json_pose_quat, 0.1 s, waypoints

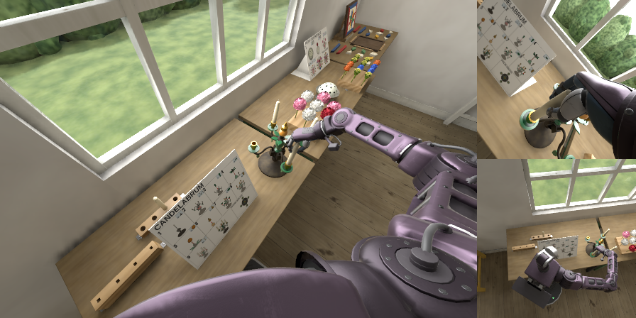R 481 -309 306, -2 6 -100, 55 84 4, 13, tips 12 25 105, 19 51 106, 3 50 105, -8 34 56, -18 33 50. Base. Camera 122 -18 832, 56 -11 -82, -19 -98 0
{"arm": {"position": [0.481, -0.309, 0.306], "rotation": [0.016, -0.285, -0.958, -0.026], "gripper": 0.013, "thumb": [0.012, 0.025, 0.105], "index": [0.019, 0.051, 0.106], "middle": [0.003, 0.050, 0.105], "ring": [-0.008, 0.034, 0.056], "little": [-0.018, 0.033, 0.050]}, "base": [0.000, 0.000, 0.000]}

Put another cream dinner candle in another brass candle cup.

{"arm": {"position": [0.481, -0.308, 0.300], "rotation": [0.020, -0.285, -0.958, -0.025], "gripper": 0.000, "thumb": [0.012, 0.042, 0.099], "index": [0.018, 0.044, 0.103], "middle": [0.004, 0.043, 0.102], "little": [-0.017, 0.033, 0.050]}}
